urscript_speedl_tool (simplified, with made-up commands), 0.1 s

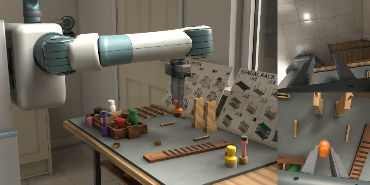R 161 387 1540, 1 100 0, 47 -1 -88, 31. L -372 317 1990, 0 100 0, 86 0 51, 54. Base. Camera 541, 0 22 98, 100 1 0

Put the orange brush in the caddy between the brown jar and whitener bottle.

right: speedl(in_tool([-0.136, -0.228, -0.031, 0.00, 0.00, 0.00]), a=5)
right: rq_move(203)
left: speedl(in_tool([0.000, 0.000, 0.000, 0.00, 0.00, 0.00]), a=5)
left: rq_move(148)
set_base([0.000, 0.000, 0.00])
